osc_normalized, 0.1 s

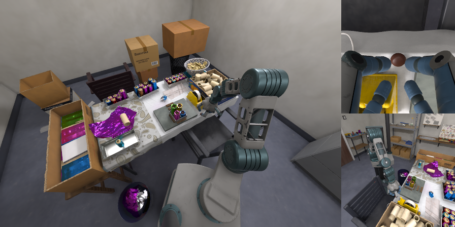R 600 112 57, 16 18 -97, -7 98 17, 36, tips 0 -28 158, 28 0 157, 0 27 158, -28 0 158. Base. Head 19 54. Camera 9 186 766, 56 19 -81, 32 -95 0

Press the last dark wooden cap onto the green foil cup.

[-0.001, 0.000, -0.053, 0.000, 0.000, 0.000, 0.55, 0.000, 0.000, 0.000, 0.000, 0.000, 0.000, 0.000, 0.000, 0.000, 0.000, 0.000, 0.000, 0.000, 0.000, 0.000, 0.000, 0.000]
